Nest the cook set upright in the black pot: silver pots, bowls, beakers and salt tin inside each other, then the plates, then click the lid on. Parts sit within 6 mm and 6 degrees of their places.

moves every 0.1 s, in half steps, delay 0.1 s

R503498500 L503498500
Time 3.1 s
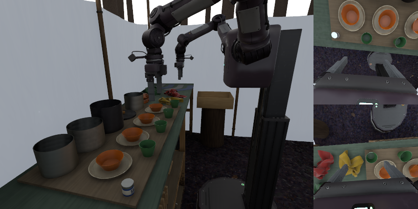C518 R547555586500600500475500403110e618455586 L499544413500600500525500597110e558457369

R503492500 L503494500
R503480500e496482499 L501480498e496480505
R501464498e493464499 L501462498e498464503
R501452498e494456498 L504452498e498456503
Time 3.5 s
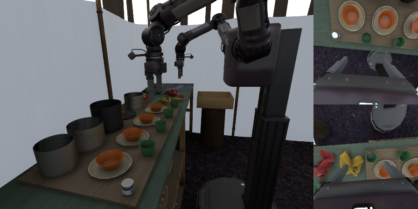C518 R547551586500600500475500403110e618454585 L499541413500600500525500597110e558456369

R504452498e497458498 L504452498e498456503
R503458500e496460499 L503458500e496458505
R503472500e490464503 L501472498e492464504
R501488498e490480503 L501490498e490480503
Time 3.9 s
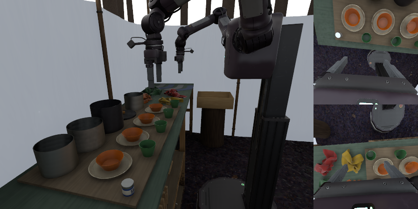C518 R547542586500600500475500403110e618444585 L499531413500600500525500597110e559446369

R501498498
hold
L503496500
hold
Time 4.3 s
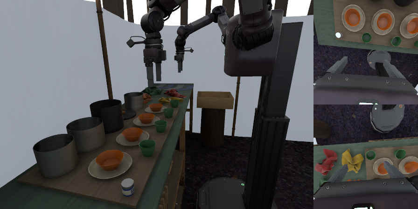C518 R547541586500600500475500403110e617442586 L499531412500600500525500597110e558444369

hold
L502498497
L499498492502498501500
L498496483502494504500
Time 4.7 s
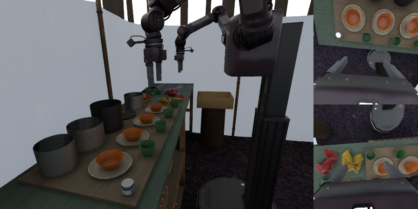C518 R547541586500600500475500403110e618442586 L499530412500600500525500597110e558444369

L497494478502492504500
L498494470502490504500e513502490
L496496463503486505500e518502486
L495496461505484507500e520508480
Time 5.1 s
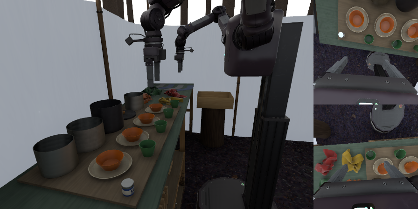C518 R547541586500600500475500403110e618442586 L497529407497600502518499598110e561445366

L495498455505484507500e523514477
L497502452508482506500e524518476
L498506450508482506500e527522473
L500508452509482505500e525528471
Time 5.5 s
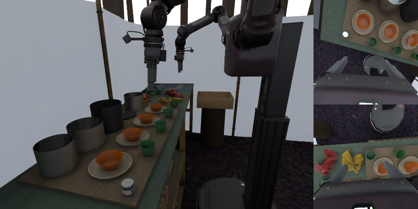C518 R547541586500600500475500403110e618442586 L496530397492599507504494600110e567448360

L502514456511480506500e525534471
L502520461512480504500e525538471
L505528468515482504500e522544472
L504534475515482504500e518550474
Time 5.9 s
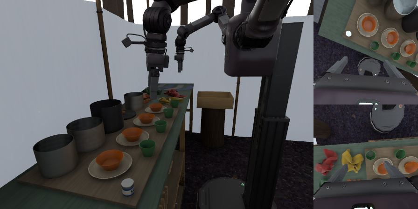C518 R547541586500600500475500403110e617442585 L496534387487598514490484598110e574457352

L503540487514484501500e511556476
L501544498514488501500e503562480
L499546512514490501500e497562485
L497548526516492500500e491564488
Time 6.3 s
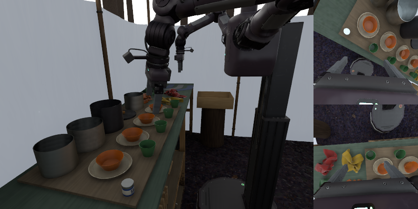C518 R547541586500600500475500403110e617442586 L495543385483596524480473594110e578469347

L496550538516496500500e481570495
L492548552514500498500e471570498
L491544564511504499500e465562506
L487540571508506499500e460558509
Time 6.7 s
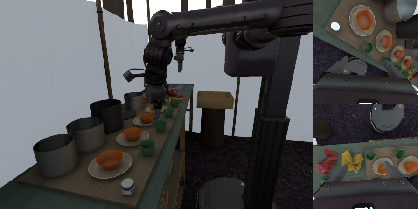C518 R547541586500600500475500403110e617442586 L493555395484592535477462590110e575483345

Re496498499 L487534579507508501500e454550517
L486526583504512501500e447542522
L486518583502514501500e443530527
L487514581499516504500e441520530
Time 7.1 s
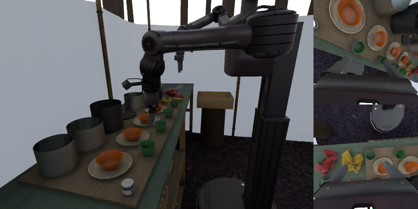C518 R547541586500600500475500403110e617442585 L490562412487591540484458590110e565493349

L485508577496516505500e444510532
L487504571493516505500e440504537
L487500566489516507500e441494540
L487498559488516509500e446488539
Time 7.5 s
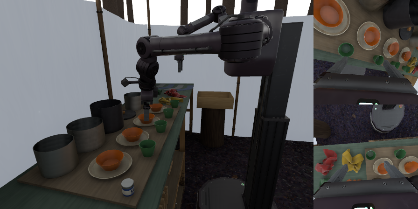C518 R547541586500600500475500403110e618442585 L486564429489592538497462592110e552496356

L485492549487516510500e452482539
L485490539486514512500e456470537
L484488530483512512500e458466538
L481486524483512512500e463468537
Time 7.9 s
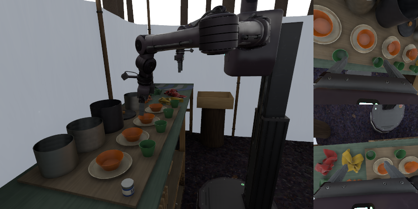C518 R547541586500600500475500403110e618442586 L482563440486595529510472596110e542491364

L482486516483510512500e469470537
L481484511485508513500e475468531
L481484505486508512500e479466530
L482482501487506510500e482466529
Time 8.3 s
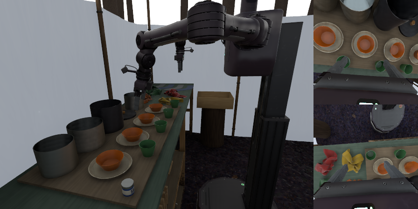C518 R547541586500600500475500403110e618442586 L477560443478596518520486597110e536484371

L484484498487504510500e486474524
L487484497490504510500e490478520
L490486497492502507500e491480518
L492490497493502505500e492484517
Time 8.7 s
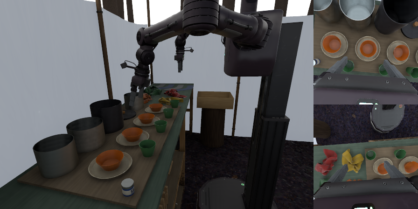C518 R547541586500600500475500403110e618442585 L473557443472595510524497597110e533477375

L495494496495502503500
hold
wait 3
L504498498
L505498497
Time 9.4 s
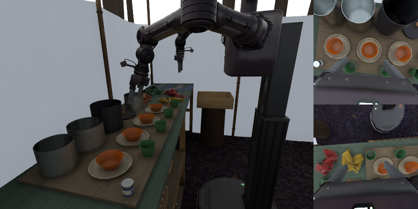C518 R547541586500600500475500403110e618442585 L472556443470595508525500597110e532475377

hold
hold
hold
R503498500
R505498504
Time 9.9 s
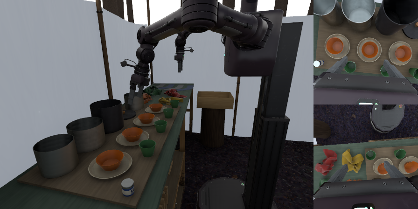C518 R547541586500600500475500403110e618442585 L472555443470595508525500597110e533475377

R505498509500502503500
R506496515498504506500
R510496520498504506500
R511496524499504507500
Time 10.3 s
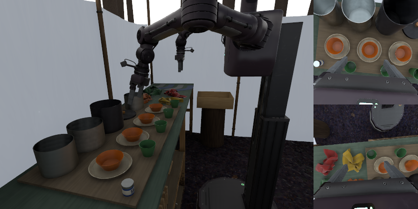C518 R547541589497600499473498404110e620443586 L472556443470595508525500597110e533475377

R513498528498504509500
R515502530495504509500
R515504530494504511500
R515508527494504511500e535536520
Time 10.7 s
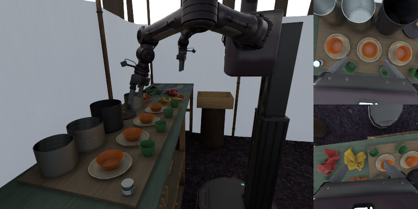C518 R550541596491600497471494405110e628447589 L472555443470595508525500597110e533475377

R514514524493504512500e532544520
R514522518493502512500e534548519
R510526510491500511500e528554519
R503530502490496513500e522562520
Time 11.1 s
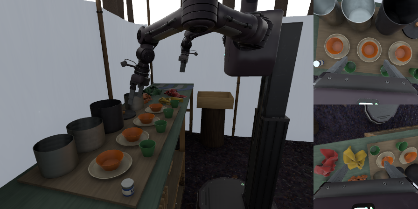C518 R553545601481598491470486406110e637456593 L473555443470595508525500597110e533475377

R496536492490494513500e518566519
R489540481490490513500e511570519
R481542470489486514500e499574517
R471542457489484514500e488576516
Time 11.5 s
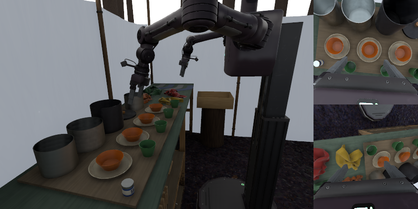C518 R550554599473594481478475406110e642470597 L473555443470595508525500597110e533475377

R462542448491480511500e475582519
R455538437493474512500e462578516
R447532428495470513500e455574513
R442524422497468513500e441564510
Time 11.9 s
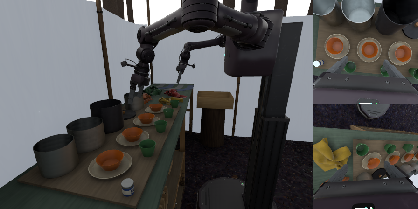C518 R541563587468590469497467406110e638486600 L473555443470595507525500597110e533475377

R440518415500466513500e429552506
R438510413505462514500e426542500
R443504414509460512500e418530497
R444498416513460513500e414518493
